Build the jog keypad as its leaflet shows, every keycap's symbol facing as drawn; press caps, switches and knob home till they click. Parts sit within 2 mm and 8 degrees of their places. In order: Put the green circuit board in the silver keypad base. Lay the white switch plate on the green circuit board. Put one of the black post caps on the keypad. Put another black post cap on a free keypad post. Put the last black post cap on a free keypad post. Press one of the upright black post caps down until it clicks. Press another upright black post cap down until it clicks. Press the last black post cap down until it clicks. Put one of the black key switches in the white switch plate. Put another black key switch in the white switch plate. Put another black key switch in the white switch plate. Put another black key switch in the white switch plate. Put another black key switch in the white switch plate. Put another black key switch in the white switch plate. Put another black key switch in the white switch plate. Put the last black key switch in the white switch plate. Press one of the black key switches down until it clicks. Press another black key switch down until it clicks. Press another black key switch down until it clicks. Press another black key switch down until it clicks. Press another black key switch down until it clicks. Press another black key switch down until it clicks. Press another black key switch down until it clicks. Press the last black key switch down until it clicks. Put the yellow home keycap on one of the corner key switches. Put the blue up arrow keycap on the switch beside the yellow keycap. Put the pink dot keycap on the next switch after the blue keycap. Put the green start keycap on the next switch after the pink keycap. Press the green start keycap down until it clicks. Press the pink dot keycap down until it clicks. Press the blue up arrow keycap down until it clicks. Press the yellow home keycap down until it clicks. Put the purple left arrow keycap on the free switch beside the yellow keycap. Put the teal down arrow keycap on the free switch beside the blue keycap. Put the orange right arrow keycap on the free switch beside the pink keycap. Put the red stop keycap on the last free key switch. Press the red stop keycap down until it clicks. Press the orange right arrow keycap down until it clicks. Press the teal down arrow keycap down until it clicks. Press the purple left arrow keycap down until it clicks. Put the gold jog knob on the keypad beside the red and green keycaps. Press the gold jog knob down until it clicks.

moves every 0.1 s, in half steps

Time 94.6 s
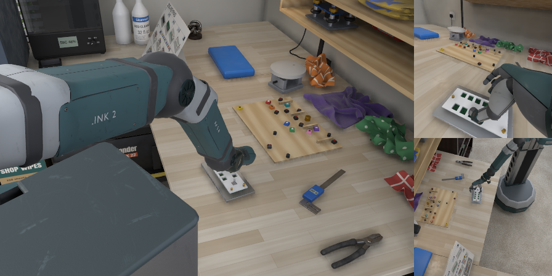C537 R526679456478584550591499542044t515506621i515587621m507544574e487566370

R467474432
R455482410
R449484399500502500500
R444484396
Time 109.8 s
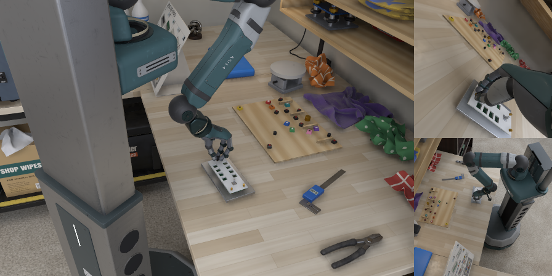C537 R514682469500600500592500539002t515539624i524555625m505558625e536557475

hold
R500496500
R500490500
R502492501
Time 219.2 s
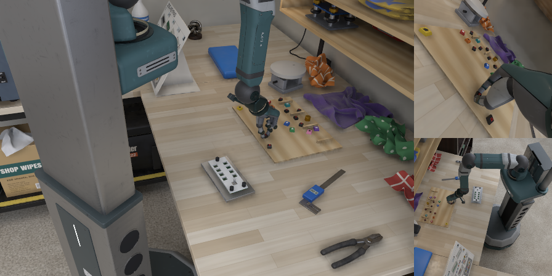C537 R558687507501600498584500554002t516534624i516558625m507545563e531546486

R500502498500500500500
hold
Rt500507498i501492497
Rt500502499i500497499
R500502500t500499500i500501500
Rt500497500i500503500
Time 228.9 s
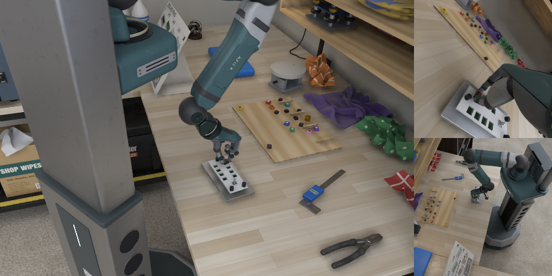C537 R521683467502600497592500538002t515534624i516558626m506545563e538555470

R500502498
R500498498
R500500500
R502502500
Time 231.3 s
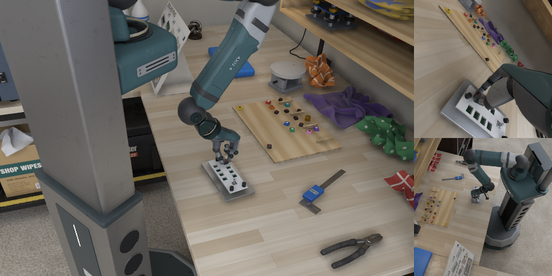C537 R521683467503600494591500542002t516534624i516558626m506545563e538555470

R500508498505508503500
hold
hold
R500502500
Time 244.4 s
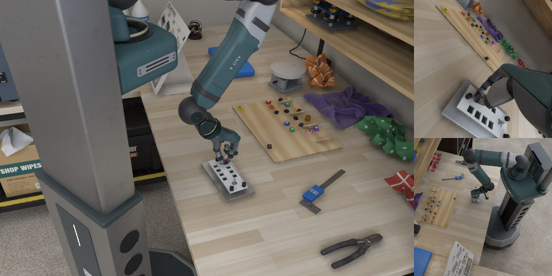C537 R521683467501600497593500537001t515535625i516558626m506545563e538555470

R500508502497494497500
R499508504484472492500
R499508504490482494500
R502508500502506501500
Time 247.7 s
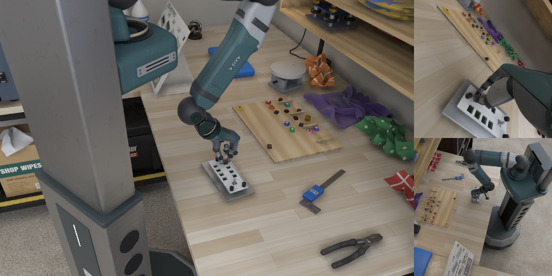C537 R521683467502600496592500540001t516535625i516558626m506545563e538555470

R500508500500500500500
Rt501511497i502487495
hold
R500502500
R500498500
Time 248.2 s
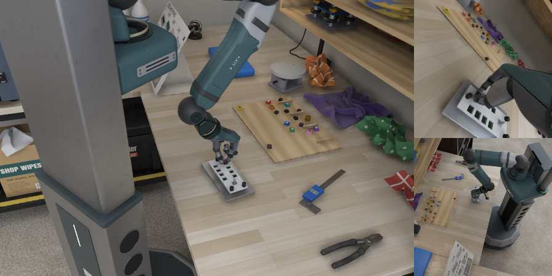C537 R521683467502600496592500540001t516535625i517557626m506545563e538555470

hold
R501500498502502500500
R503504497504510501500
R503506497507512502500
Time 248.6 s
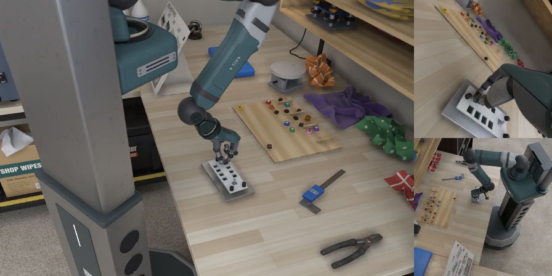C537 R521683467501600497593500537002t516534625i517557626m506545563e538555470

R500506500498496499500
R499508502488478495500
R500508502491486496500
R502508500502504501500
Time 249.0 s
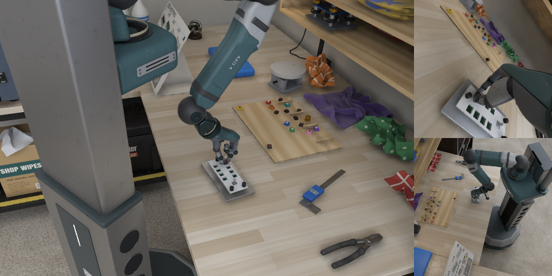C537 R521683467503600493590500543002t516534625i517557626m506545563e538555470

R501508498
hold
hold
R500504500
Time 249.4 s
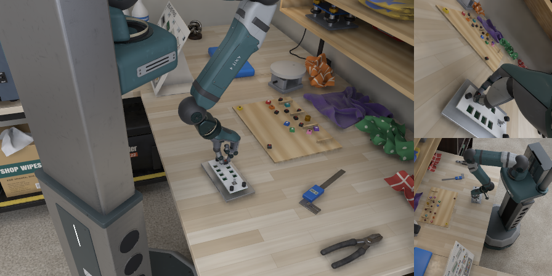C537 R521683467501600496592500539002t516534625i517557626m506545563e538555470

R500500500
R500498502
R499500502
R499502502504506501500
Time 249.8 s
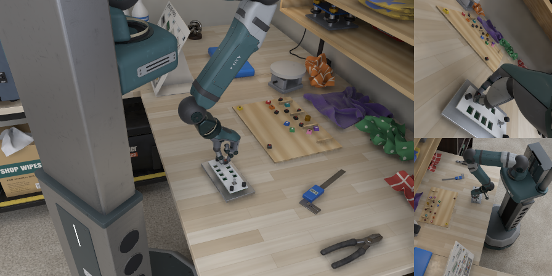C537 R521683467502600496592500540002t516534625i517557626m506545563e538555470

R500506500507510502500
R500506500498496499500
R499508502488480495500
R499508502493486496500
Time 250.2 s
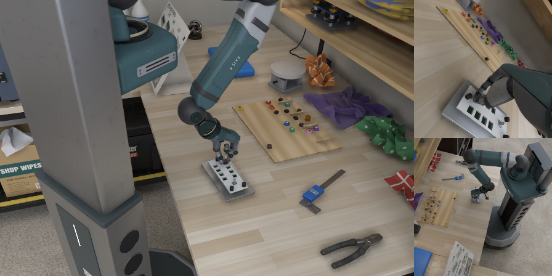C537 R521683467503600495591500542002t516534625i517557626m506545563e538555471

R500508500502502501500
R500508500505508503500
R500508500
hold
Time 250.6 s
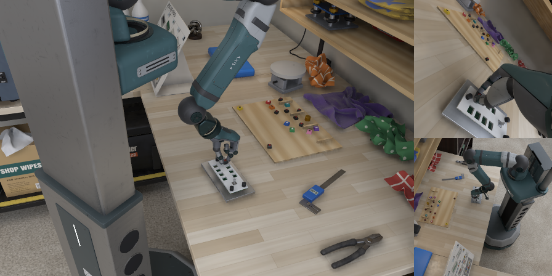C537 R521683467502600496592500540002t515534625i517557626m506545563e538555471

hold
R500506500
R500502500
R500496500
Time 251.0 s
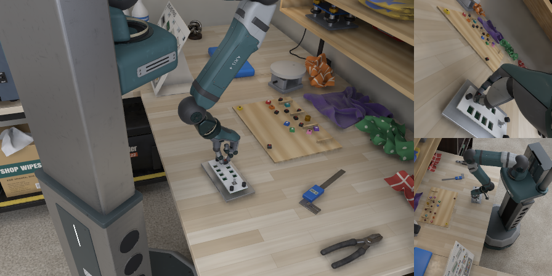C537 R521683467502600496592500540002t515534625i517557626m506545563e538555470

R502490501
R512478514500498500500
R525472527500494500500
R547478548502490500500
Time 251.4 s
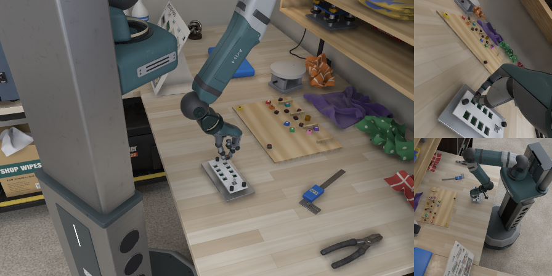C537 R523679470502600496591500542002t516534625i517557626m506545563e538549472

R564490567502490501500
R573496579502488501500
R573498581502490501500
R573498581502490501500
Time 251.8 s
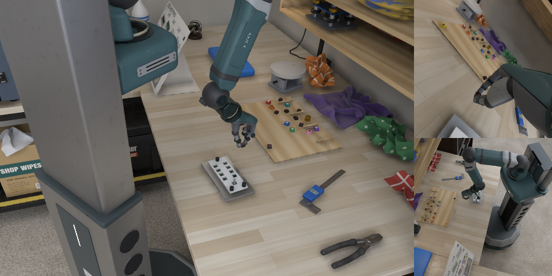C537 R537678484502600497587500549002t516534625i517557626m506545563e534540479

R573500579502492501500
R573504579502494501500
R570510575502494500500
R559522564
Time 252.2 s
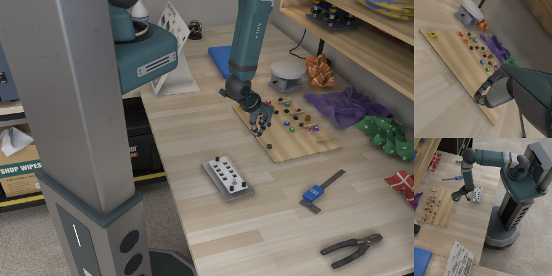C537 R552679500501600498585500553002t516534625i517557626m506545563e531538484

R542536547502498500500
R523538525
R509532510
R500518500
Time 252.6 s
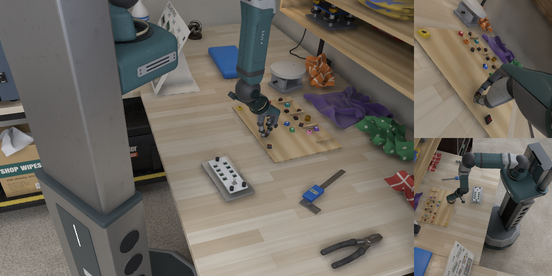C537 R558686506501600499584500554002t516534625i517557626m506545563e531546486

hold
hold
Rt501506498i500494498
Rt500499500i500499500
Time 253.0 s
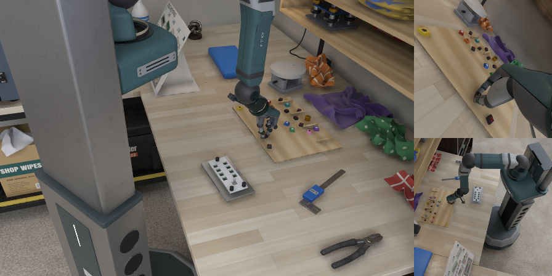C537 R558687506501600499584500554002t516534625i517557626m506545563e531546486

Rt500498500i500502500
Rt500496500i500504500
R500502500t500491499i500510499m500500502
Rt500489499i499514499m500497504
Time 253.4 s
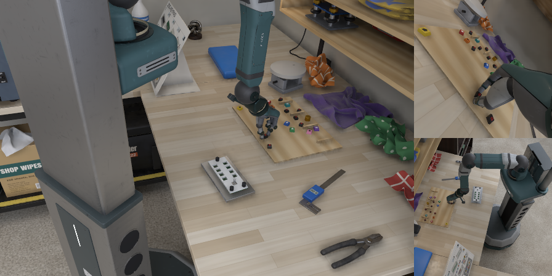C537 R558687506501600499584500554008t515530625i516561625m506545563e531547486

Ri499509500m500500505
Rt500496499m500500506
Rt500501500m500500506
Ri500499500m500500506
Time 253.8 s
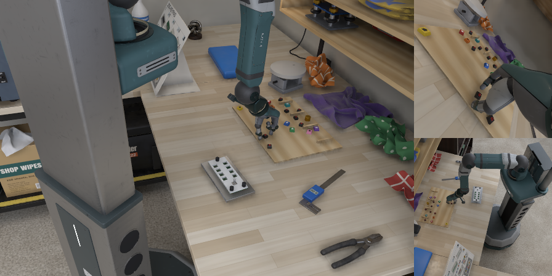C537 R558687506501600499584500554021t515521624i516571625m506544569e531547486

Rm500499504
R500498500m500500502
R500492500t500501500
R500486500
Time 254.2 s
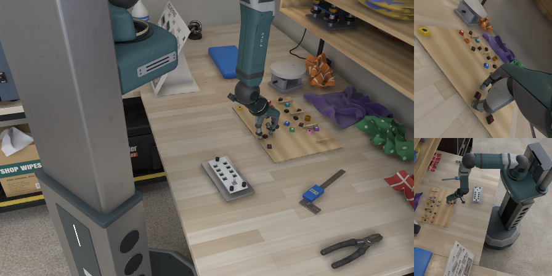C537 R558687506501600499584500554018t516523624i516570625m507543574e531546486

R501478494
R500470484500502500500
R500474482500504500500
R501486487
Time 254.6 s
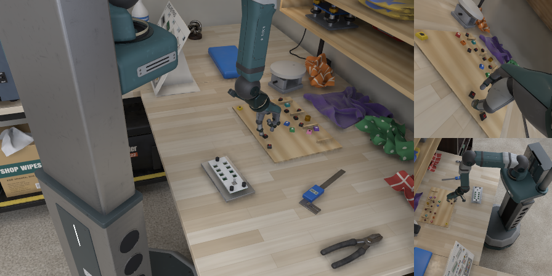C537 R558682504501600499585499552018t516524624i516570625m507543574e532541484

R501496496
hold
hold
R500502502
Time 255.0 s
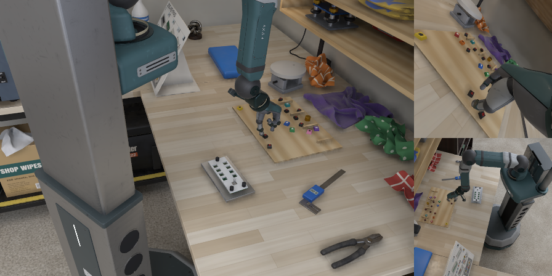C537 R558681503501600499585500552018t516524624i516570625m507543574e532540484

R501502504498498500500
hold
R500500500500500500500
R500500500
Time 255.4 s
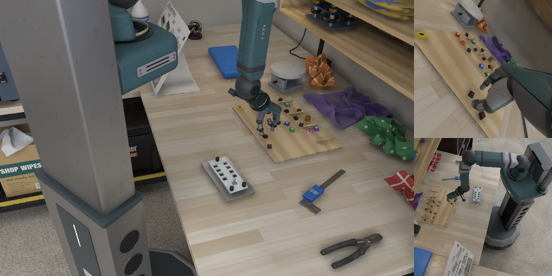C537 R558681504501600498585500553018t516524624i516570625m507543574e532541484

hold
R500502502
R500514510500498500500
R500526518
R499530515500498500500
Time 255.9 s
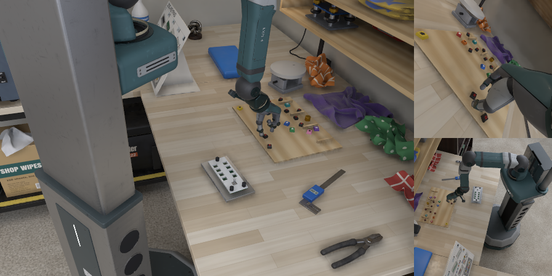C537 R558684506501600499585500553018t516524624i516570625m507543574e531543485

R499524506
R498514500
R498506500500500500500
hold
